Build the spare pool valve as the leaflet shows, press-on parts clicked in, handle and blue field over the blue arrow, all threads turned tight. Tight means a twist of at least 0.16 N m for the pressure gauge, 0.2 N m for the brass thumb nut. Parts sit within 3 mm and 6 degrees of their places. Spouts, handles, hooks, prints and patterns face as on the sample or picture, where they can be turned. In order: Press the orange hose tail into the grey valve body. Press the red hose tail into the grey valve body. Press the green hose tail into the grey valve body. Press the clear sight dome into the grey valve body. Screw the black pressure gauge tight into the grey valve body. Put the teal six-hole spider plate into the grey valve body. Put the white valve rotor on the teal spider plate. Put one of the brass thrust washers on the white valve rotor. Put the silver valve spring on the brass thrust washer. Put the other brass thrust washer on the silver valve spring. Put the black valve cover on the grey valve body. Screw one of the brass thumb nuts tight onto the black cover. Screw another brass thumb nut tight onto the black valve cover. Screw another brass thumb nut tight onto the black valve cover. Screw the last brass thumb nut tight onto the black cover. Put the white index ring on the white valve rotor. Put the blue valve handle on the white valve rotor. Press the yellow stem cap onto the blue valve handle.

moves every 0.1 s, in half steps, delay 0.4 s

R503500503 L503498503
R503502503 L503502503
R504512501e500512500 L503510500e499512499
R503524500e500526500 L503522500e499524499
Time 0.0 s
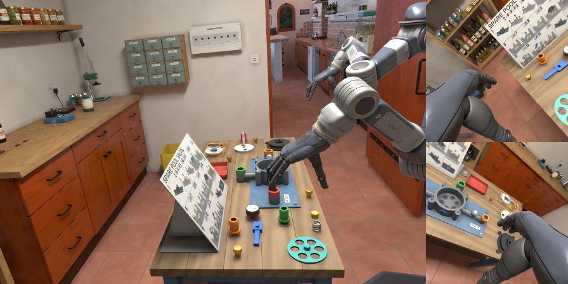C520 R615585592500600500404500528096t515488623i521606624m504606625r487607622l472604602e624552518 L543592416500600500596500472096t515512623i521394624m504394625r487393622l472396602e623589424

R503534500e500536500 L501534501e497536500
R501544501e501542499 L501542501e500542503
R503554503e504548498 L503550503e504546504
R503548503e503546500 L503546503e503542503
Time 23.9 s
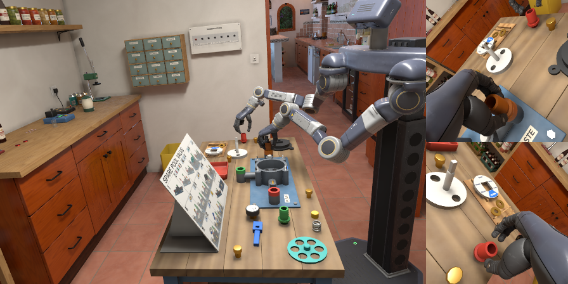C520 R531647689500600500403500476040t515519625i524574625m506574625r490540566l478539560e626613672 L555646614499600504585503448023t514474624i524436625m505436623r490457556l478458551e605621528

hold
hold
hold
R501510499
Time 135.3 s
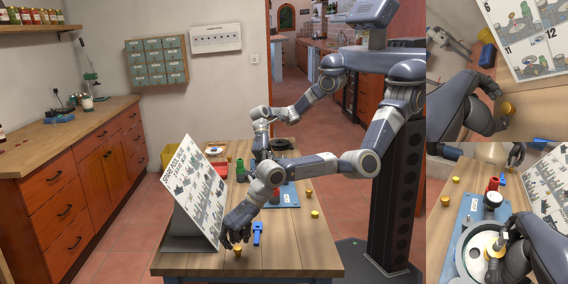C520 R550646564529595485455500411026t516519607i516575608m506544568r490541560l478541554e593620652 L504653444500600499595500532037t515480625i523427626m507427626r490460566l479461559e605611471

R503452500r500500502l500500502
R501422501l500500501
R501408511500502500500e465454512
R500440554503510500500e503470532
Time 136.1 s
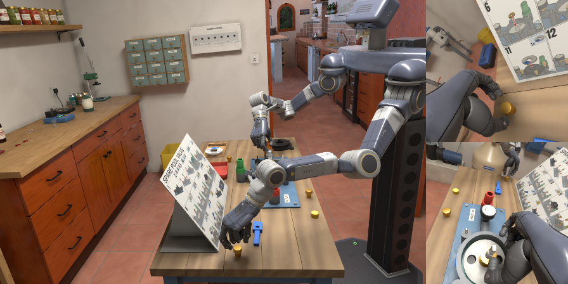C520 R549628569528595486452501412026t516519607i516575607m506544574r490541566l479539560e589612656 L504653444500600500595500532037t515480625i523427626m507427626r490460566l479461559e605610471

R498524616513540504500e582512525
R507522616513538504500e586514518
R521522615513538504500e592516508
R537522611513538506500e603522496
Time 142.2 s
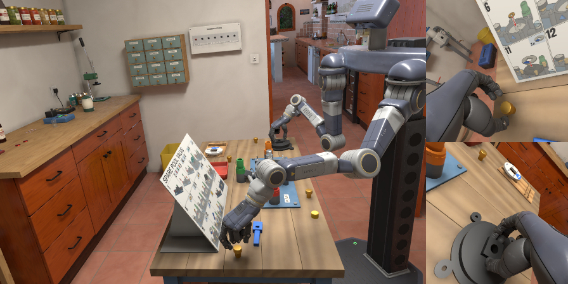C520 R578657663500600500400500501032t515523625i524570626m506570625r490540566l478539559e634646609 L504653444500600499595500532037t515480625i523427626m507427626r490460566l479461559e605610471

Rr500500497
Rr500500497l500500498
hold
R500488500r500501497l500500498
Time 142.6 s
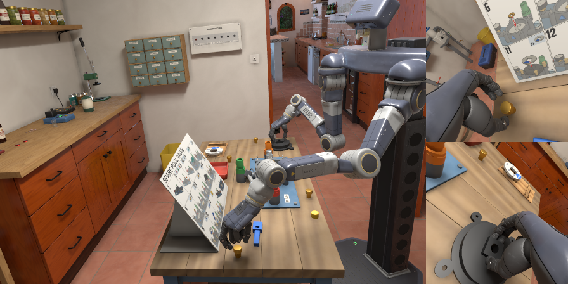C520 R578657663500600500400500501030t515524624i524569625m506569625r490540562l479539556e634646609 L504653444500600499595500532037t515480625i523427626m507427626r490460566l479461559e605610471

R496468499
R481442497500496500500
R458420492500488500500r499501499l500501499e478494585
R438410488500478500500e462484608
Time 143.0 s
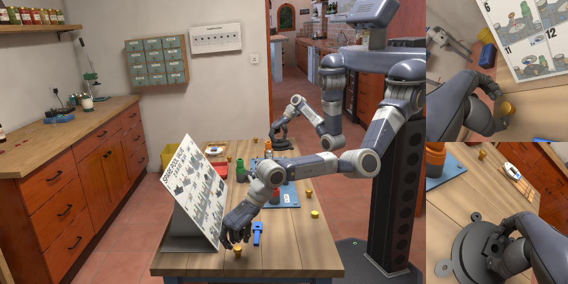C520 R578656663500600500400500501030t515524624i523569625m506569625r491540559l479539553e634646609 L504653444500600499595500532037t515480625i523427626m507427626r490460566l479461559e605610471

R424408483500464500500e456468627
R422414476500456500500r500501499l500501499e448454625
R426416460499454501500e448444612
R438428437499452501500e464442597
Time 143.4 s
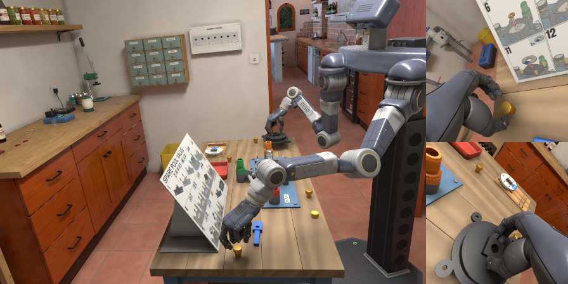C520 R569641661500600501400500492030t515524624i523569625m506569625r490541557l479540552e630644626 L504653444500600499595500532037t515480625i523427626m507427626r490460566l479461559e605610471

R462448410501452501500e485448577
R482468391501454501500e496454561
R496482381499454501500e496460547
R502488378497452500500e482460538
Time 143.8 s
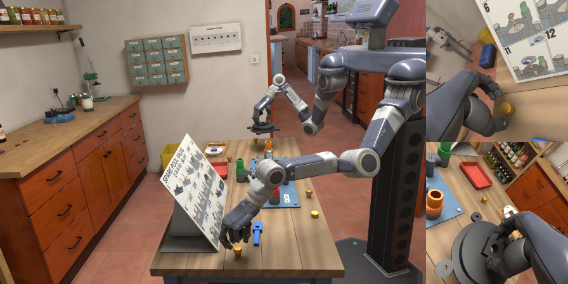C520 R552624652500600500409500458030t515524624i523569625m506569625r490542556l478541551e619632652 L504653445500600499595500532037t515480625i523427626m507427626r490460566l479461559e605610471

R503490377497452500500e461468519
R502490378499452501500e441478501
R500488377497452503500e426482487
R500488377497452500500e418478481
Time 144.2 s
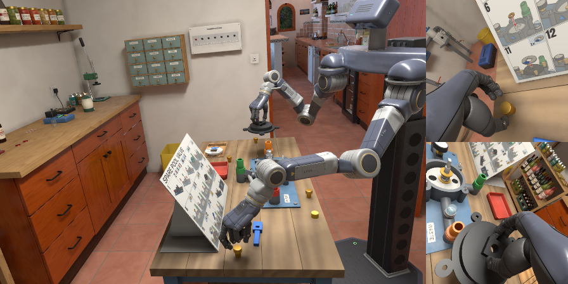C520 R550619627501600501430501429030t515524624i523569625m506569625r490542556l478541551e616622663 L504653444500600499595500532037t515480625i523427626m507427626r490460566l479461559e605610471

R502488378497454500500e415474469
R503488379499456501500e414474461
R503490379499462501500e415472451
R502498384499474501500e428478446 L503498500
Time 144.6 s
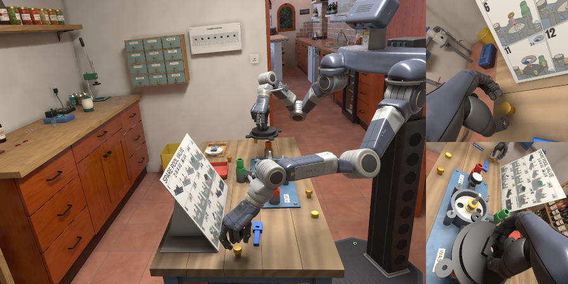C520 R550617600500600501460501408030t515524624i523569625m506569625r490542556l478541551e601616661 L504653444500600499595500532037t515480625i523427626m507427626r490460566l479461559e605610471

R501512397499488501500e449492446
R502528426e477508460
R502540467e505522483
R501538496
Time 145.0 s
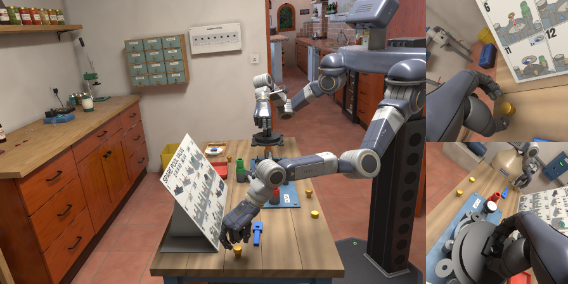C520 R550616573500600501487501401030t515524624i523569625m506569625r490542556l478541551e583610651 L504653444500600499595500532037t515480625i523427626m507427626r490460566l479461559e605610471

R502518504t502530489m500485495r500501500l500501500
hold
hold
hold
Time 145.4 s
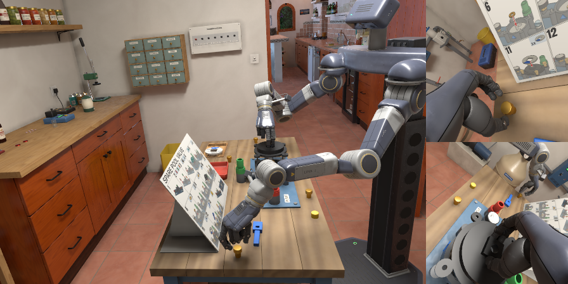C520 R550624563500600501489501401030t515524624i523569625m506569625r490542556l478541551e582614646 L504653444500600499595500532037t515480625i523427626m507427626r490460566l479461559e605610471

R501502501499500499500
R500504503
R500510503
R501514501
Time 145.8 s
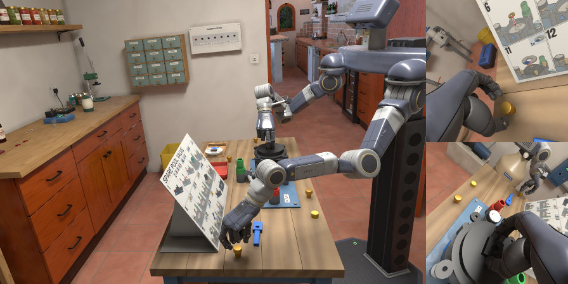C520 R550624564499600500489500401030t515524624i523569625m507569625r490543556l478542551e582614646 L504653444500600500595500532037t515480625i523427626m507427626r490460566l479460559e605610471

R504516501
R506514500
R506514500
R506514500
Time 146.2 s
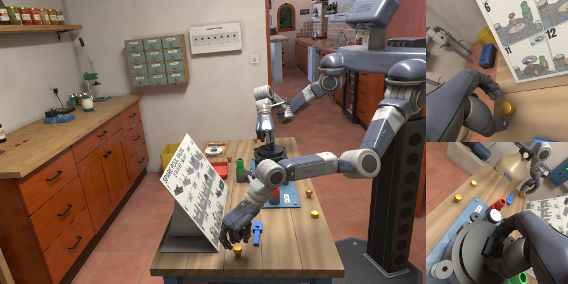C520 R550627564500600500489500401030t514524624i523569625m507569625r490543556l478542551e584616646 L504653444500600499595500532037t515480625i523427626m507427626r490460566l479461559e605610471

hold
R503500500
hold
hold
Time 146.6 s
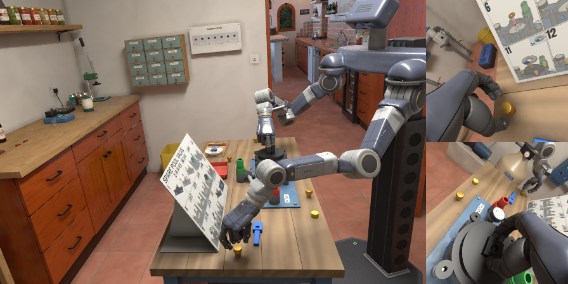C520 R550631564500600500488500401030t514524624i523569625m507569625r490543556l478542551e586618646 L504653444500600499595500532037t515480625i523427626m507427626r490460566l479461559e605610471

R501500501499500501500
R499502501497504503500
R499502501t504530490m499484494
R501502501
R501504501
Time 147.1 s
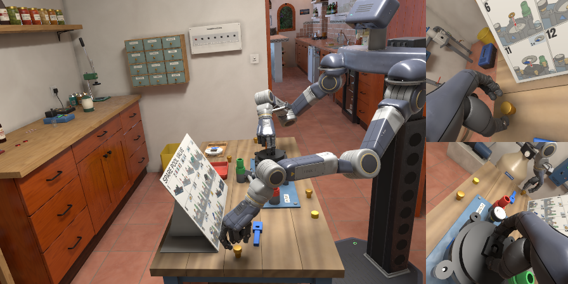C520 R550631564500600500489500401030t514524624i523569625m507569625r490543556l478542551e587619646 L504653444500600499595500532037t515480625i523427626m507427626r490460566l479461559e605610471

R501508501
R501510501
R504508501
R503508500
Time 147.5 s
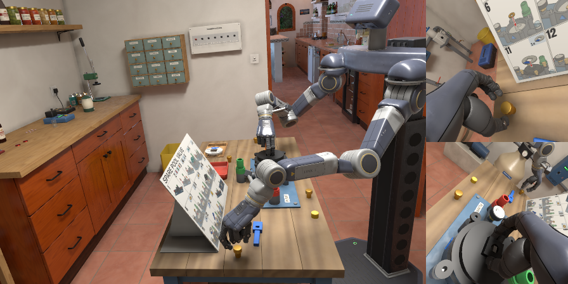C520 R550632564499600499487498401030t515524624i523569625m507569625r490543556l478542551e588620646 L504653444500600499595500532037t515480625i523427626m507427626r490460566l479461559e605610471

R503508500
R501510501
R501510501
R503508500
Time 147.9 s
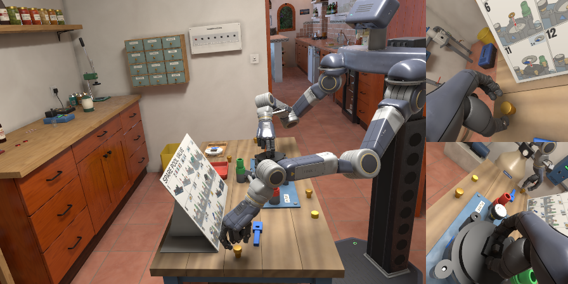C520 R550635564499600499487498401030t515524624i523569625m507569625r490543556l478542551e589621646 L504653444500600499595500532037t515480625i523427626m507427626r490460566l479461559e605610471

R503508500
R503506500
hold
hold
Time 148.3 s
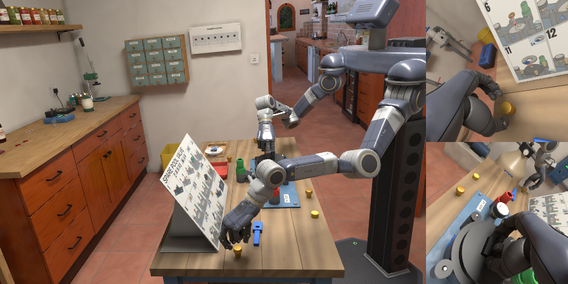C520 R550637564499600499487498401030t515524624i523569625m507569625r490543556l478542551e591623645 L504653444500600499595500532037t515480625i523427626m507427626r490460566l479461559e605610471

L501510501t500499500i500501500m500501500
L503522503
R501500501 L503526503
L501522501
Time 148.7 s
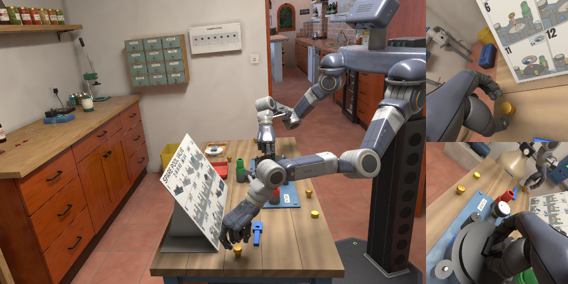C520 R550638564499600499487499401030t515524624i523569625m507569625r490543556l478542551e591623645 L504653444500600499595500532037t515480625i523427626m507427626r490460566l479461559e605610471

hold
L501502501
hold
hold
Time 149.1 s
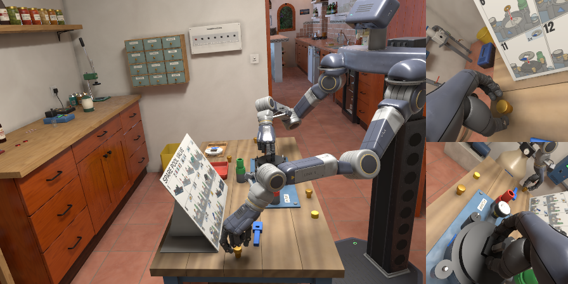C520 R550638564499600499487499401030t515524624i523569625m507569625r490543556l478542551e591623645 L504658444500600500595500532036t515479625i523428626m507428626r490460566l479461559e605611472

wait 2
Rt502516496i500492498m499492497 Lt500494500i500506500m500506500
Rt499500500i500499500m500499500
Rt500499500i500502500m500501500 Li500506500m500506500
Rt500498500i499503500m500503500 Lt500495500i500506500m500506500
Rt500497500i500504500m500504500 Lt500495500i500506500m500506500
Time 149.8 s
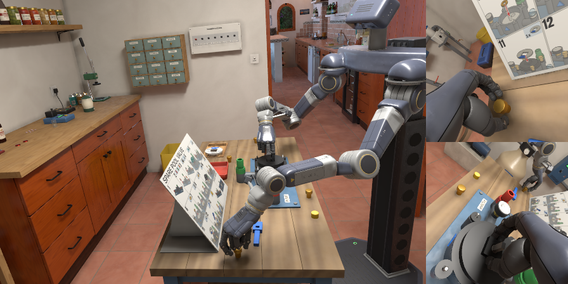C520 R550638564499600499487499401030t515524624i524569625m507569625r490543556l478542551e591623645 L504659445500600500595500532033t515478625i523429626m507429626r490460566l479461559e605611472

Rt500493500i500506500m500507500r500499502l500499501 Lt500499500i500502500m500506500
Rt500493500m500505500r500498504l501498505 Lt501495499i500503499m500502499
Rt500494500r500499503l500499503 Lt501489497i499505498m499503498r500499498l500500498
Rt500496500r500499506l501499505 Lt502483495i499507498m499505497r500500497
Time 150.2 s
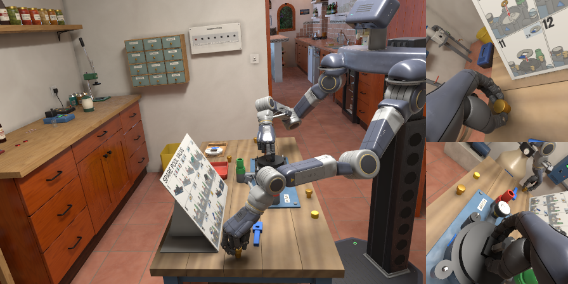C520 R550638564499600499487499401036t515521624i523572625m507572625r490543556l478542551e591623645 L504659445500600499595500532021t515473625i524436626m507436626r490460566l479461559e605611472

Rl500499504 Li499507498m499506497r500500497l500500497
Rr500499505 Lt501484496i499509498m500508497r500500497
Rl500499502 Lt501485496r500500497l501499498
R501486501t501500501 Li498509497r500500497l501499498
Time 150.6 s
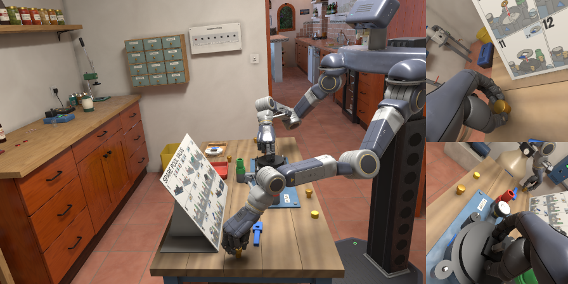C520 R550638564499600499487499401046t515516624i524577626m507577625r490541560l478540555e591623645 L504659444500600500595500532019t515471625i524437626m506437626r490460564l479460558e605611472

R501466501r500500501l501500501
R502446510499502501500t500502500e475472510 Lm500507497r500500497l500500498
R502430528499506501500e479464521
R502444561500514500500 Lr500499497l500500498
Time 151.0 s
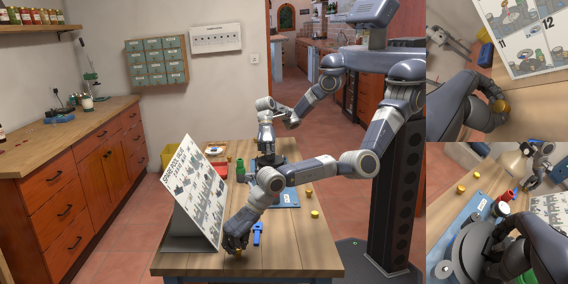C520 R550637564499600499487499401048t515514624i524577626m507577625r490540565l478539559e591623645 L504659444500600499595500532018t515471624i524437626m506437625r490460561l479460555e605611472

R502480593500526500500t500501500 L504498501
R501508613499534499500
R501518619499538499500 Lr499499499l500499499
R500522618501540499500e589528523
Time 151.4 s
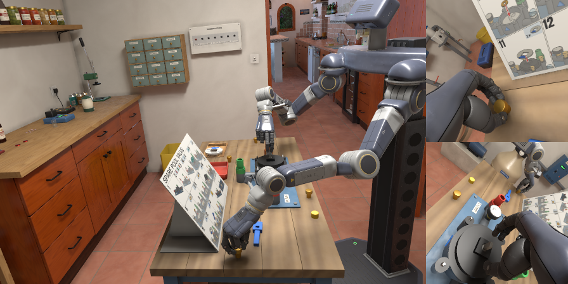C520 R550625571498600499481498402046t515516624i524577626m507577625r490540566l479539559e589617650 L504659444500600500595500532019t515471625i524437626m506437625r490460558l479460553e605611472

R499522615501542499500e583522515
R501522616501542499500 Lr500498499
R501520616501540499500
R500520618501540499500
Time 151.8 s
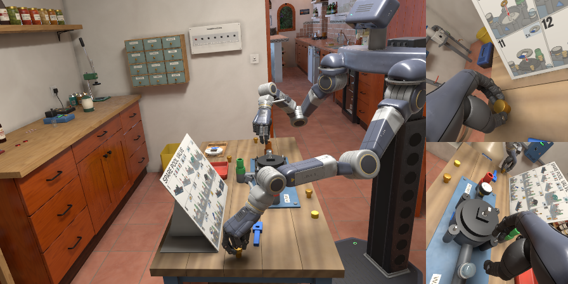C520 R549628596498600498455497411045t515517625i524577626m507577625r490540566l479539559e609625657 L504659445500600499595500532019t515471625i524437626m506437625r490459557l478459552e605611472

R500522618501540499500e551510494
R501522616501540499500e542508495
R501520616501542499500e524514482
R498518616500542500500e505522470
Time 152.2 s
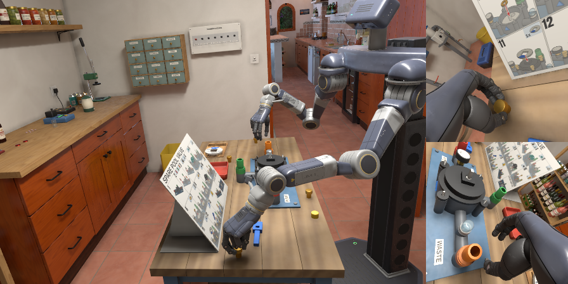C520 R549633622499600498429498430045t515517625i524577626m507577625r490540566l479539559e625630656 L504659445500600500595500532019t515471625i524437626m506437625r490457556l478458551e605611472

R499520615503540500500e491520471
R501522616501540499500e488512481
R501520616501540499500e484506488
R499528609503538500500e484504494
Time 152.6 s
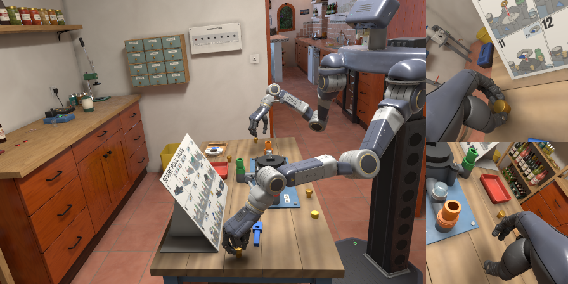C520 R548638651499600498409498459045t515517625i524577626m507577625r490540566l479539559e631633652 L504659445500600499595500532019t515471625i524437626m506437625r490457556l478458551e605611472

R498540598503530500500e483504492
R500546575501520501500e487504491
R499546540501510501500
R501534514
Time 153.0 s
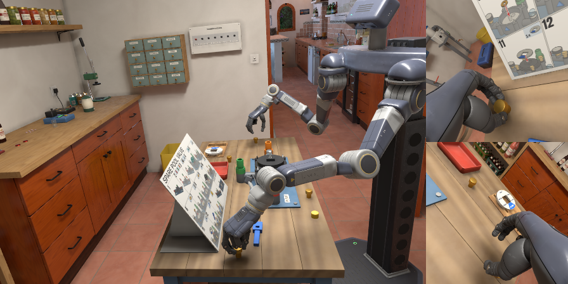C520 R548644673500600499401499484045t515517625i524577626m507577625r490540566l479539559e628635649 L504659445500600499595500532019t515471625i524437626m506437625r490457556l478458551e605611472

R500514503
hold
hold
hold
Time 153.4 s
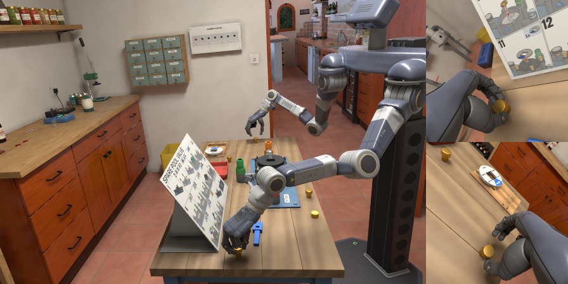C520 R548653684500600499400499494045t515517625i524577626m507577625r490540566l479539559e627636646 L504659445500600499595500532019t515471625i524437626m506437625r490457556l478458551e605611472

hold
hold
R503496497
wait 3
L503476500
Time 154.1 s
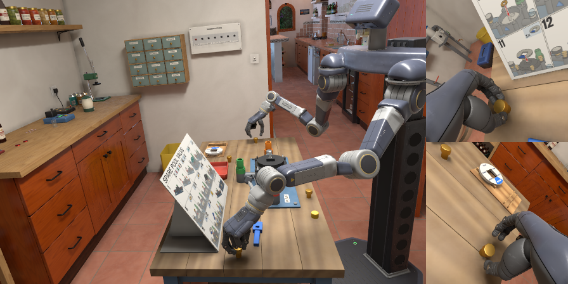C520 R548653684499600499400499494045t515517625i524577626m507577625r490540566l479539559e627636646 L504659445500600499595500532019t515471625i524437626m506437625r490457556l478458551e605611472

L505454507500502500500
L514450539500506500500
L524456575500508500500
L531464597500514500500
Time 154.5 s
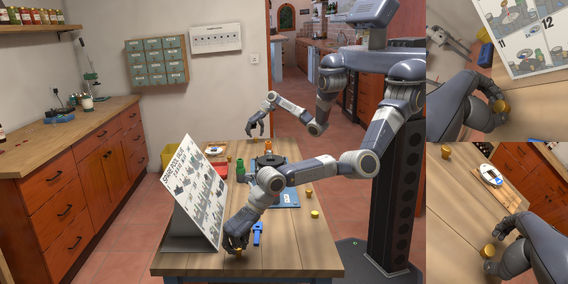C520 R548653684499600499400499494045t515517625i524577626m507577625r490540566l479539559e627636646 L504657445500600499595500532019t515471625i524437626m506437625r490457556l478458551e605611472

L533472607500520500500
L533476610501524499500
L533476610501524499500e512522516
L533476610501524499500e508516515
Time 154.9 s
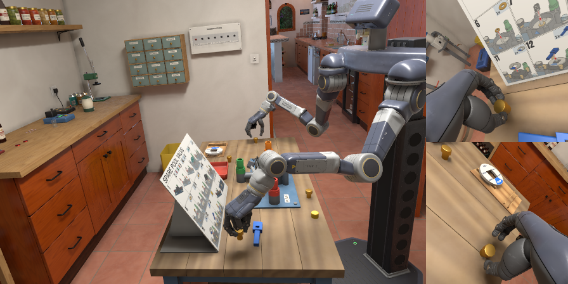C520 R548653684499600499400499494045t515517625i524577626m507577625r490540566l479539559e627636646 L508647459499600499597501526019t515471625i524437626m506437625r490457556l478458551e609617474

L535476611501524499500e504514520
L535474611501524499500e500510521
L533476610501522499500e494508522
L533476610501522499500e491504522
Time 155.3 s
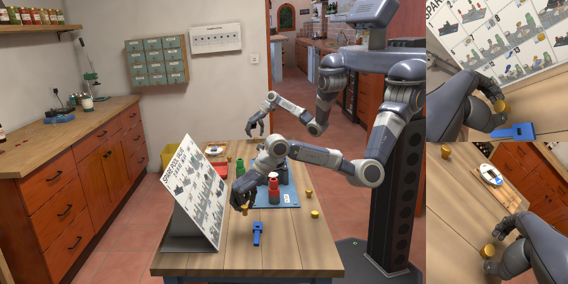C520 R548653684499600499400499494045t515517625i524577626m507577625r490540566l479539559e627636646 L515642483499600499600501509019t515471625i524437626m506437625r490457556l478458551e612623478

R501498499 L533476607501524499500
L534474606500524500500
L533474607500522500500
L533474607503522500500
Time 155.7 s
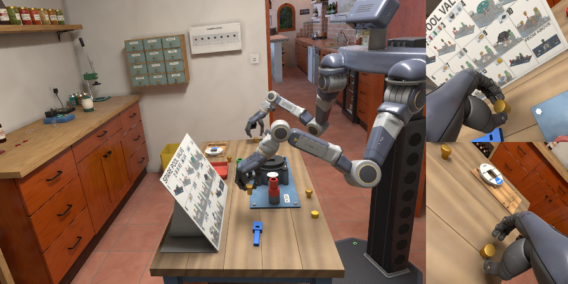C520 R548653684499600499400499494045t515517625i524577626m507577625r490540566l479539559e627636646 L522637507500600499600500491019t515471625i524437626m506437625r490457556l478458551e611625482

L533476607503522500500
L533480602500518500500
L531488592500514500500
L519508560
